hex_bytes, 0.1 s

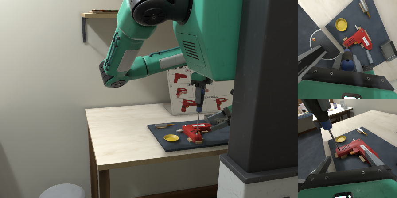R 289 478 1217, -88 47 6, 7 0 100, 110. L 221 354 1182, 0 100 2, 52 -2 86, 33. Base. Camera 562, 0 29 96, 100 -1 0

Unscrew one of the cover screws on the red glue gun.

8008008008008008000008007FF7F88117F8A6EFF5800800800
